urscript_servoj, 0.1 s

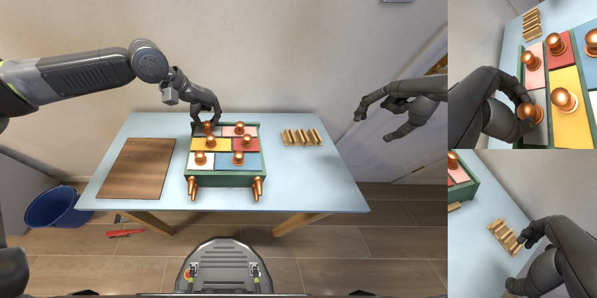R joints 147 88 -106 123 99 -82 19, 381 -344 230, 0 0 -100, 94 33 0, 55, tips 15 12 125, 24 81 125, 6 82 125, -10 40 66, -22 39 59. L joints 112 39 -98 102 106 -53 -6, 486 54 137, -1 1 -100, -38 92 1, 20, tips 16 -29 124, 24 -64 125, 6 -64 125, -10 -42 56, -22 -42 51. Torso joints 211. Base. Head 0 46. Camera 133 -1 468, 60 0 -80, 0 -100 0
servoj([2.5594, 1.5367, -1.8561, 2.1512, 1.7219, -1.4227, 0.3241]) # right
rq_move(110) # right
set_thumb([0.015, 0.012, 0.125]) # right
set_index([0.024, 0.081, 0.125]) # right
set_middle([0.006, 0.082, 0.125]) # right
set_ring([-0.010, 0.040, 0.066]) # right
set_little([-0.022, 0.039, 0.059]) # right
servoj([1.9569, 0.6835, -1.7053, 1.7878, 1.8451, -0.9240, -0.1086]) # left
rq_move(201) # left
set_thumb([0.016, -0.029, 0.124]) # left
set_index([0.024, -0.064, 0.125]) # left
set_middle([0.006, -0.064, 0.125]) # left
set_ring([-0.010, -0.042, 0.056]) # left
set_little([-0.022, -0.042, 0.051]) # left
set_torso([0.211])
set_base([0.000, 0.000, 0.0000])
set_head([0.0010, 0.8004])

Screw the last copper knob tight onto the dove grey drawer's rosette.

set_thumb([0.015, 0.011, 0.125]) # right
set_little([-0.021, 0.039, 0.059]) # right
servoj([1.8345, 0.6195, -1.5649, 1.5980, 2.0762, -1.1402, -0.6772]) # left
rq_move(242) # left
set_thumb([0.015, -0.047, 0.119]) # left
set_index([0.023, -0.056, 0.122]) # left
set_middle([0.005, -0.056, 0.122]) # left
set_ring([-0.010, -0.043, 0.056]) # left
set_little([-0.021, -0.041, 0.051]) # left
